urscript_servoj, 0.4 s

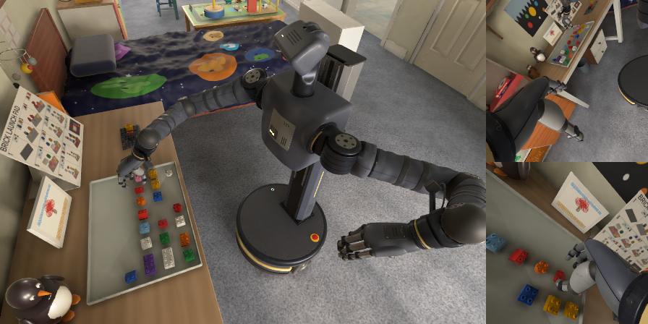R joints 61 35 -55 93 35 -88 57, 642 -206 87, -1 0 -100, 97 -24 -1, 30, tips 15 15 124, 16 78 126, 7 43 74, -10 40 66, -22 39 59. L joints 91 126 -60 116 132 -92 -44, 222 470 284, 0 0 -100, -71 70 0, 96, tips 15 12 123, 21 -106 124, 4 -106 125, -13 -107 122, -28 -104 102. Torso joints 543. Base. Camera 635 535 902, -37 -56 -74, -84 54 2
servoj([1.0711, 0.6106, -0.9625, 1.6167, 0.6133, -1.5318, 0.9901]) # right
rq_move(175) # right
set_thumb([0.015, 0.015, 0.124]) # right
set_index([0.016, 0.078, 0.126]) # right
set_middle([0.007, 0.043, 0.074]) # right
set_ring([-0.010, 0.040, 0.066]) # right
set_little([-0.022, 0.039, 0.059]) # right
servoj([1.5891, 2.1957, -1.0469, 2.0182, 2.3080, -1.6116, -0.7670]) # left
rq_move(0) # left
set_thumb([0.015, 0.012, 0.123]) # left
set_index([0.021, -0.106, 0.124]) # left
set_middle([0.004, -0.106, 0.125]) # left
set_ring([-0.013, -0.107, 0.122]) # left
set_little([-0.028, -0.104, 0.102]) # left
set_torso([0.543])
set_base([0.000, 0.000, 0.0000])

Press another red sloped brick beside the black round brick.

servoj([1.0985, 0.3843, -1.0237, 1.4767, 0.5045, -1.5494, 1.0593]) # right
rq_move(174) # right
set_index([0.016, 0.079, 0.126]) # right
set_little([-0.021, 0.039, 0.059]) # right
